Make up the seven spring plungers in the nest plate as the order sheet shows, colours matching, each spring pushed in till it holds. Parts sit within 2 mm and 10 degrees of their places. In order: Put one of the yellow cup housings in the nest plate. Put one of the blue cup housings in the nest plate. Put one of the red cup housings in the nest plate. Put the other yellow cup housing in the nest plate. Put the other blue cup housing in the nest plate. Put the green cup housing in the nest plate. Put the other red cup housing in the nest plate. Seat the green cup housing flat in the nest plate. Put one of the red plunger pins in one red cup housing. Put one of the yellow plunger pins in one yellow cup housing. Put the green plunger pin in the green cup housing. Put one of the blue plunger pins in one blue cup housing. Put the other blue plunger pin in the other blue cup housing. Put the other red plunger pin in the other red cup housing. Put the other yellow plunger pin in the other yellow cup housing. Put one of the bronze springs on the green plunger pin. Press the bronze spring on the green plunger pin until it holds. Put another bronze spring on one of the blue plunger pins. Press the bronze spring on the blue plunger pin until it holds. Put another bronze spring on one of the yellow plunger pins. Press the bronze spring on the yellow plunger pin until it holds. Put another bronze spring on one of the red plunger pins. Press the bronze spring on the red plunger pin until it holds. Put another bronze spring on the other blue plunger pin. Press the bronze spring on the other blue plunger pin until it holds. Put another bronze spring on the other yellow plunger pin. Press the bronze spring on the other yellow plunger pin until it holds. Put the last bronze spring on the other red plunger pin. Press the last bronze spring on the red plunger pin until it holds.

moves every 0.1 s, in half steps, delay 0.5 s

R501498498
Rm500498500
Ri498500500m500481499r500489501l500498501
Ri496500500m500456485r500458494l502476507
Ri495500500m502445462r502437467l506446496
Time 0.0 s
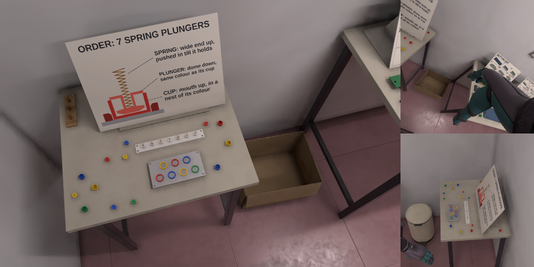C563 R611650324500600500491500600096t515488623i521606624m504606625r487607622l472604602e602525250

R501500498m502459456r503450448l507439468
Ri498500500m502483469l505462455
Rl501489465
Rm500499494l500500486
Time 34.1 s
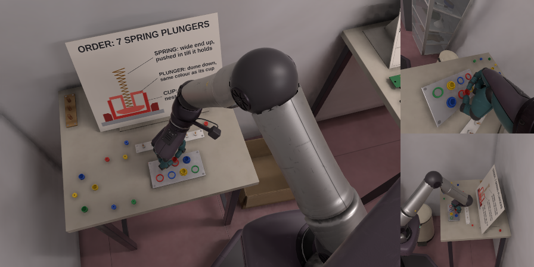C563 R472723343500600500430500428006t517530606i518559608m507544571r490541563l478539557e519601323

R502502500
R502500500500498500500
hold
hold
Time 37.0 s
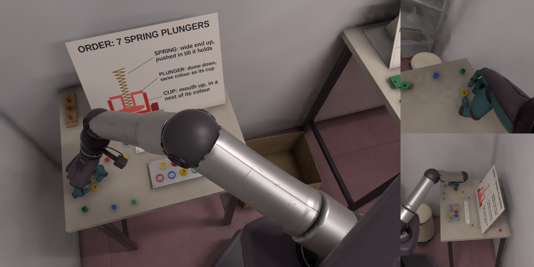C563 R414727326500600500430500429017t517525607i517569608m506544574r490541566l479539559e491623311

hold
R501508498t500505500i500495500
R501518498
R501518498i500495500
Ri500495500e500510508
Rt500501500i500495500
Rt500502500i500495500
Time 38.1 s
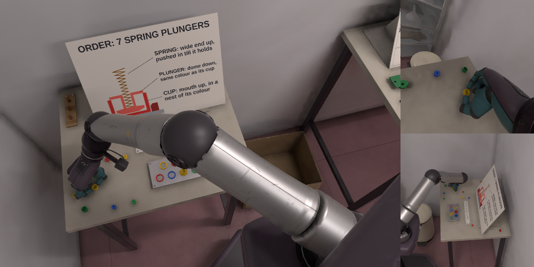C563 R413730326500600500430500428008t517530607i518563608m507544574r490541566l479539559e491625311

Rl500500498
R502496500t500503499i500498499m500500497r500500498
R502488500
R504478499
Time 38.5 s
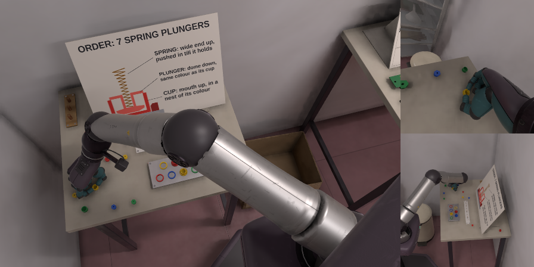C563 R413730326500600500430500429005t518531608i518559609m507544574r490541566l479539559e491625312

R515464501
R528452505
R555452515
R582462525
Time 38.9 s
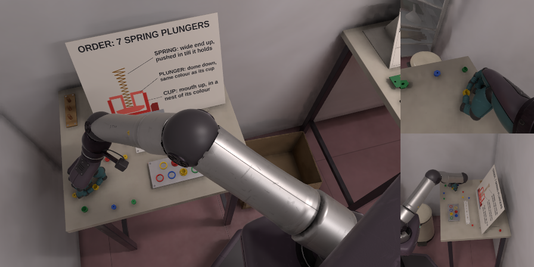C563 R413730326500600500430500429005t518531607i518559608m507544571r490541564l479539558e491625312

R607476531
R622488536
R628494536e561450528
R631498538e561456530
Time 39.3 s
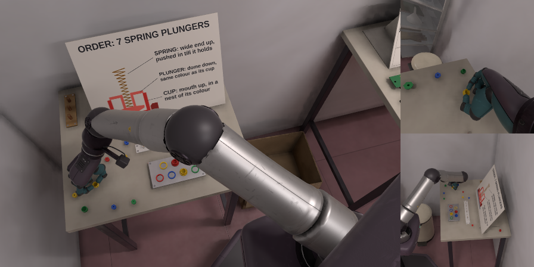C563 R416724327500600500430500429004t518532607i518559608m507544571r490541564l479539557e493621312

R628498536e559462529
R622498534e553468524
R606500530e544474520
R588500524e535482516
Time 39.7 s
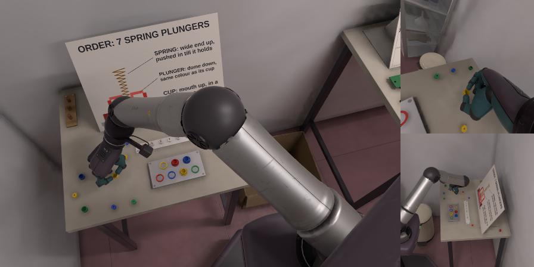C563 R432721332499600500430500429004t518532607i518559608m507544571r490541564l479539557e500611314

R564502517e526490512
R546504511e517496510
hold
R513500503
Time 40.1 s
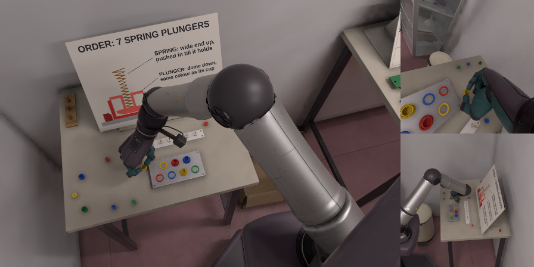C563 R452721338499600500430499429004t518532607i518559608m507544571r490541564l479539557e510604318

hold
R504498499
hold
hold
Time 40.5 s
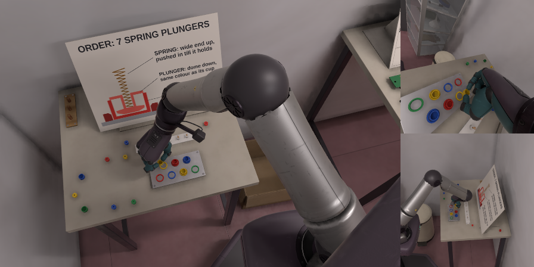C563 R463721341499600500430500429004t518532607i518559608m507544571r490541564l479539557e516602321

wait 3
R501506498
R501512498
R500520500
R500524500
R502522500500496500500
R501516498500492500500
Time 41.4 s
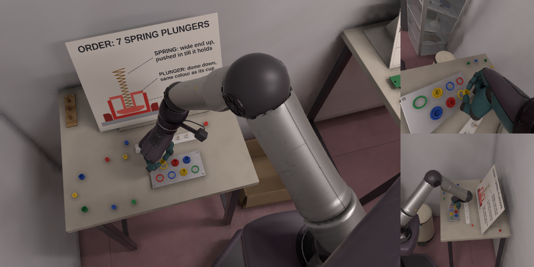C563 R464721341500600500430500429004t518532607i518559608m507544571r490541564l479539557e516602321

R501510498500490500500
R501508498500488500500
hold
hold
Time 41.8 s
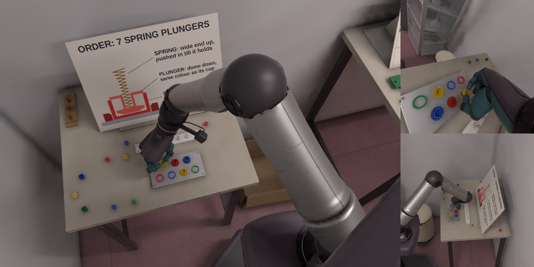C563 R463724341500600500430500429004t518532607i518559608m507544571r490541564l479539557e515603322

hold
hold
Rt500500499i500498500
R502496500t500500501i500499500
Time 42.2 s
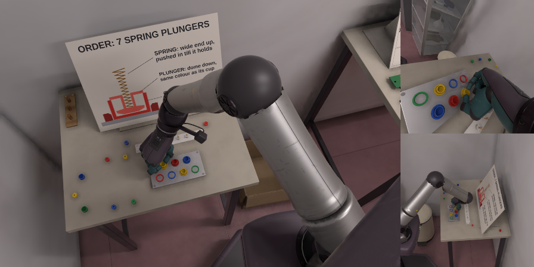C563 R463727341500600500433500425004t518532607i518559608m507544571r490541564l479539557e514606323

R500488500t500498500i500502500
R491476498502502500500t500495502i500505500
R468468496502506500500t499491500i499511499m500500501r500500501l500500501
R440466492500510500500m500500502
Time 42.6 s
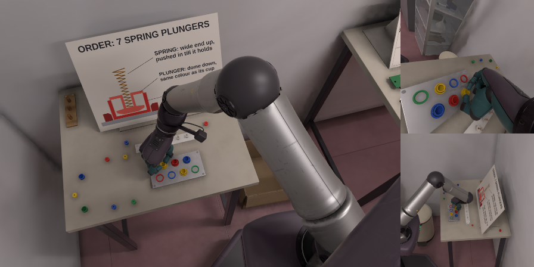C563 R463727341500600499435500424004t518532607i518559608m507544571r490541564l479539557e513606324

R408474488500512500500t500498499i499505500m500500503r500500502l500500502
R385486485500514500500t500501499
R370492483500514502500
R364496482500514502500e444548483
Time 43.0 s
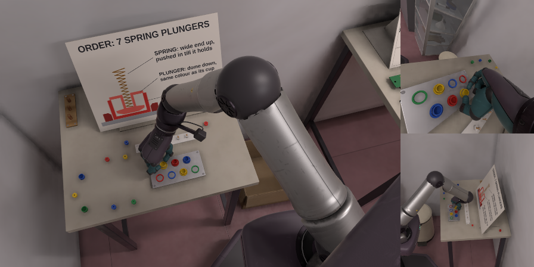C563 R463725341500600500435500424010t517528608i518563608m507544571r490541564l479539557e514605323

R361496481500514502500m500500501e442554483
R361498481500514502500
R359498481500514502500
R364500482500514502500
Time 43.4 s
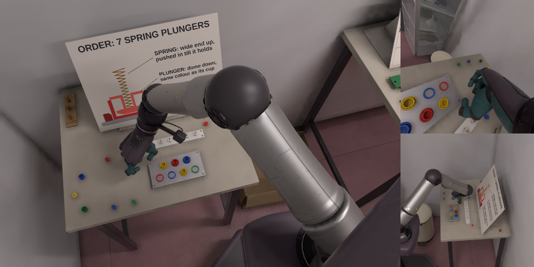C563 R448721340501600500430500429018t517524607i517570608m507544573r490540566l478539559e509606319

R378510483500514502500
R399522484500514502500
R432530490500514502500
R461532493500514502500
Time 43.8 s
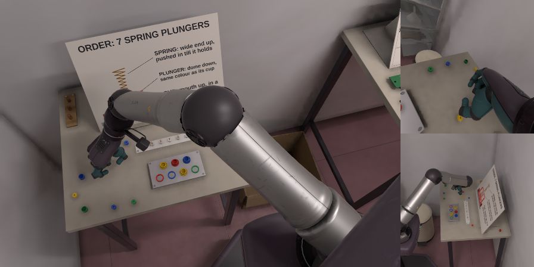C563 R425721337501600500425500434017t517524607i517570608m507544574r490540566l478539559e500614316

R485522498
hold
hold
hold
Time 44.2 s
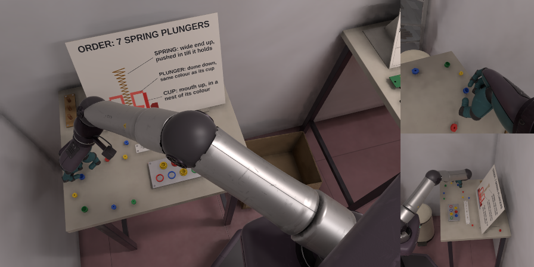C563 R406723335501600499420500440017t517524607i517570608m507544574r490540566l478539559e490626312

hold
hold
hold
hold
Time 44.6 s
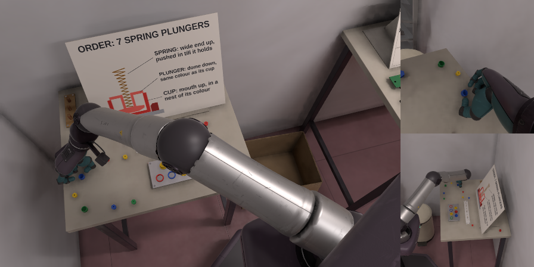C563 R402727335500600500417500444017t517524607i517570608m507544574r490540566l478539559e488632311

R501508498t501505500i501495500
R501518498
R501518498i501495500
Rt500502500i500495500
Ri500495500
Rt500502500i501495500
Rt500503500i501495500
Rt500504500i501495500
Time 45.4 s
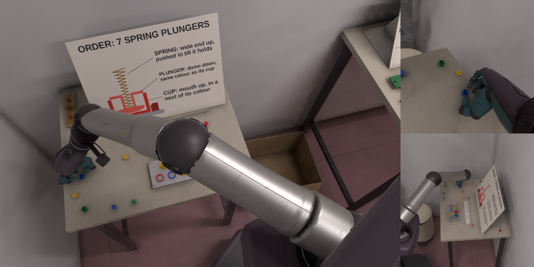C563 R402728335500600500417500444012t518527607i518566608m507544574r490540566l478539559e488632312

Rt500500499i500498499
Rm500500498r500500499l501500499
Rm500500497r500500498l501500498
Rt500501499r500500497
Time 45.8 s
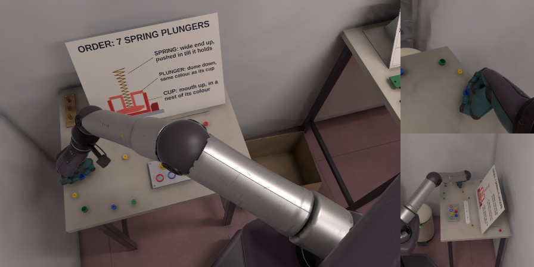C563 R402730335500600500417500444007t518530607i518560608m507544574r490540566l478539559e487633312

R503488497m500500498l500500498
R506476499
R516460498e512466499
R533450498e522446499
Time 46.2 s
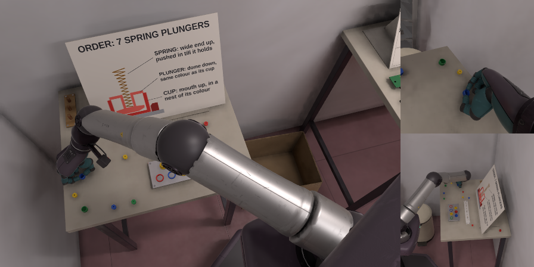C563 R402730335500600500417500444006t517530606i519558608m507544574r490541566l478539559e487633312

R565452498e535424502
R596464497e548412505
R621478497500498498500e560410510
R635488498
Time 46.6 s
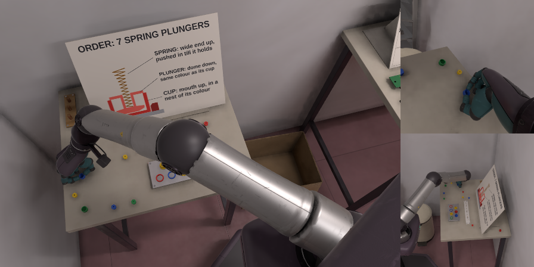C563 R402729335500600500417500444005t518531606i518559608m507544571r490540563l479539557e488632312

R641494494
R645498495500498500500
R645498495500498500500
R645498495
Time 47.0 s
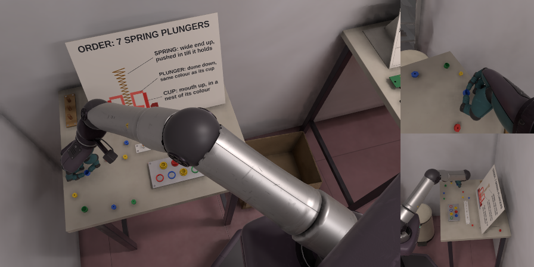C563 R411722335499600500417499445005t518531606i518559608m507544571r490540563l478539557e493621312

R641498496500498498500
R635500496e563458513
R618500496500498498500e555466513
R598500496
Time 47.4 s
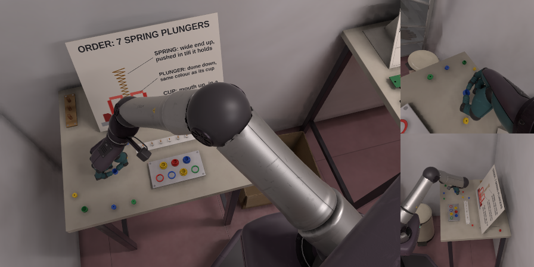C563 R432721334500600500417500444005t518531606i518559608m507544571r490540563l478539557e504608314

R573502496500496500500
R551504498
R531504499
hold
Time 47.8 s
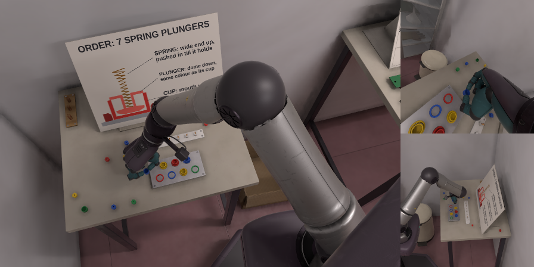C563 R455721334500600500418500443005t518531606i518559608m507544571r490540563l478539557e515599316

hold
hold
hold
hold
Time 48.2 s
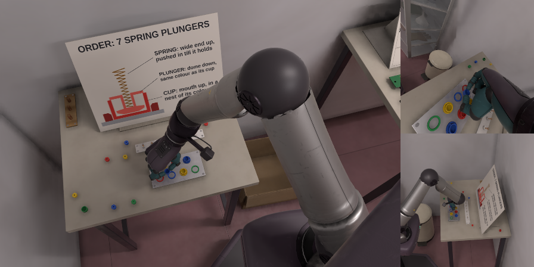C563 R468721334500600500419500442005t518531606i518559608m507544571r490540563l478539557e521595318

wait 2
R501504498
R501512498
R501520498
R501526498
R501522498500496500500
R502516500500492500500
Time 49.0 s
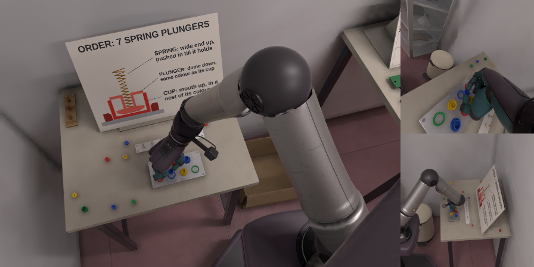C563 R470721334500600500419500442005t518531606i518559608m507544571r490540563l478539557e521595318

R502510500500490500500
R502506500500490500500
R501504498500492500500
hold
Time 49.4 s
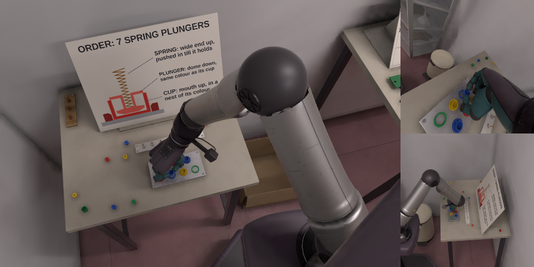C563 R470724334500600500419500442005t518531606i518559608m507544571r490540563l478539557e520597319

R501500498
hold
hold
R502498500
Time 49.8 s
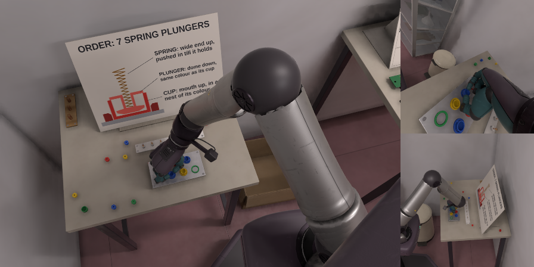C563 R470727334500600500421500438005t518531606i518559608m507544571r490540563l478539557e519599321

R502496500i500499500
R500486498t500498500i500502500
R491474496t500495500i500505500
R468466485500498500500t499492500i499511499m500500501r500500501l500500501
R438466474500496500500t499494501m500500502r500500502l500500502
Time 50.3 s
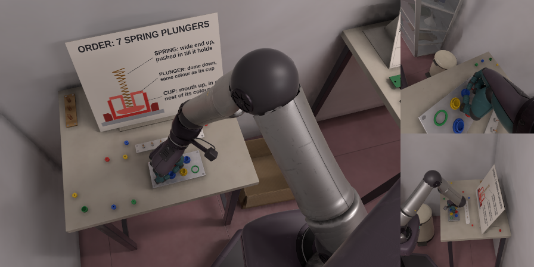C563 R470727334500600500423500436005t518531606i518558608m507544571r490540563l478539557e519599321

R406476461500494500500t500498501i499506500m500500503
R383488453502494500500t500501500r500500502
R369494446502494501500l501500501
R364496443500496502500e437536470
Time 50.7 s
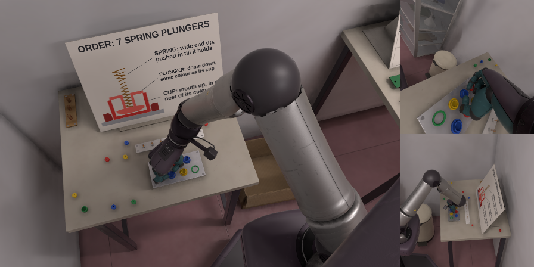C563 R469725333500600500423500436010t517527606i518562608m507544571r490540563l478539557e519599320

R364498443500496502500r500500501e435544471
R362498443500496502500e435550469
R362498443500494502500
R364500443500494502500
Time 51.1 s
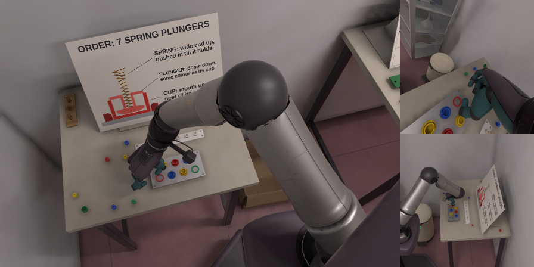C563 R454721328501600500425501434018t517524606i517570608m507544574r490540565l478539559e514599315

R378510448
R396520455500496500500
R430530468500496500500
R460532481500494502500
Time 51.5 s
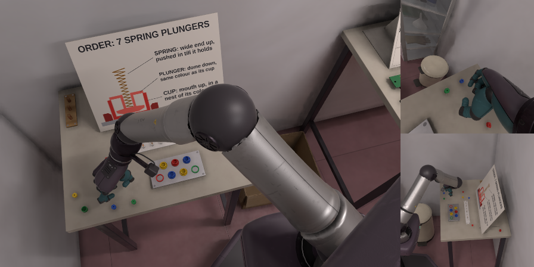C563 R431721319501600500427500432017t517524606i517570608m507544574r490540566l479539559e503605310

R484524492500496502500
hold
hold
hold
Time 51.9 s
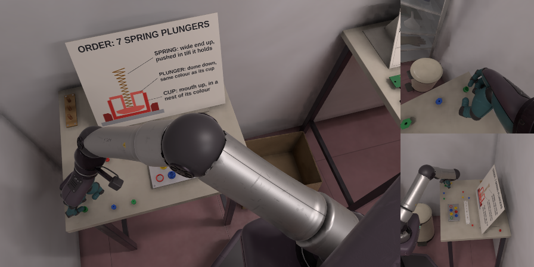C563 R412723311501600500429500430017t517524606i517570608m507544574r490540566l479539559e493615304

hold
hold
hold
hold
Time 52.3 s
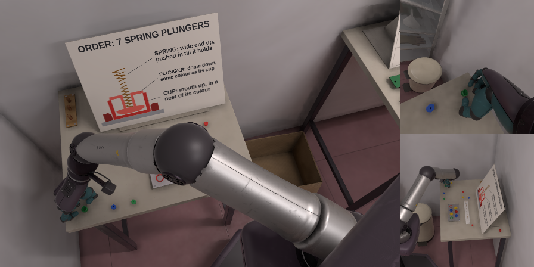C563 R408727310500600500430500429017t517524606i517570608m507544574r490540566l479539559e489621303

R501508498t500505500i500495500
R501516498
R501518498t501504500i501495500
Ri501495500
Rt500501500i500495500
Rt500502500i500495500
Rt500503500i501495500
Rt500504500i501495500
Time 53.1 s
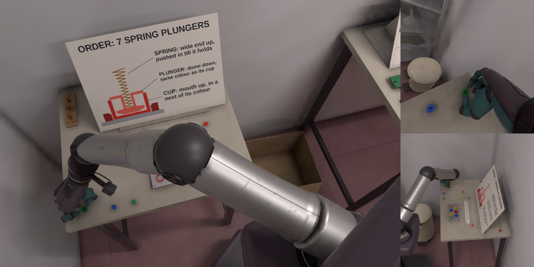C563 R408728310500600500430500429012t517528606i517566608m507544574r490540566l479539559e488622303

Rt500500499i500499499
Rt500500499m500500499r500500498l500500499
Rm500500498l500500498
R502496500t500502500i500498500m500500497r500500497
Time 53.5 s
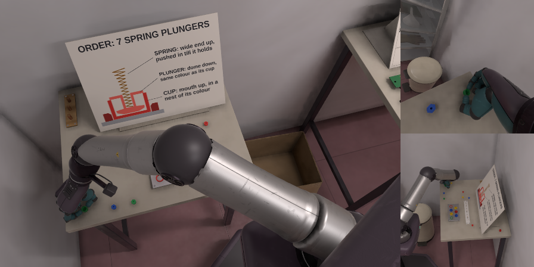C563 R408730310500600500430500429007t517530606i518561608m507544574r490540566l479539559e488623304

R504486499
R506474501
R519458503
R535448510e528452505
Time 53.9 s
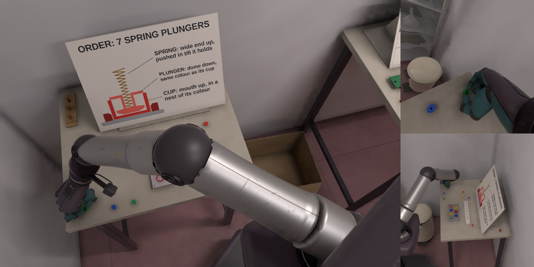C563 R408730310500600500430500429006t517531606i518559608m507544574r490540566l479539559e488623304

R567452523e543438516
R599466533e554434526
R622482542e561436532
R633492546
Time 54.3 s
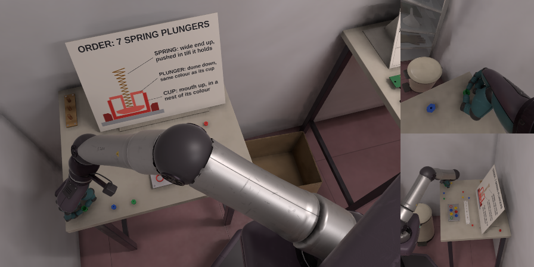C563 R408729310500600500430500429005t517532606i518559609m507544571r490540563l479539557e488622303

R639496546
R641498548
R643498547
R643498547
